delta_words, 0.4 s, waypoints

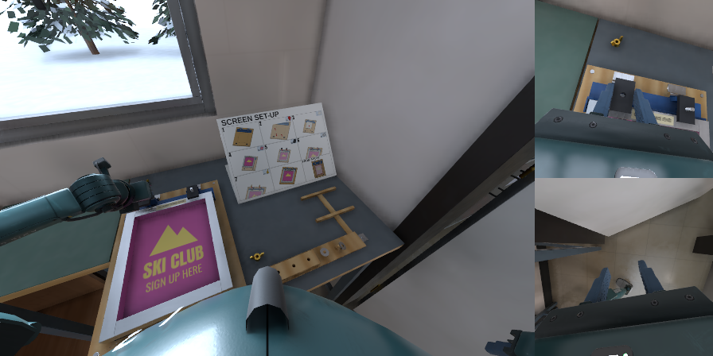R 489 514 8, 19 97 16, 64 1 -77, 50. L -389 424 368, -24 76 61, 93 0 37, 35. Base. Head 0 43. Camera 506, 0 68 73, 100 0 0

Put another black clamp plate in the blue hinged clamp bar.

R right 1 up 1 tipaway 0 L down 8 tipleft 1 close 10 B500500500
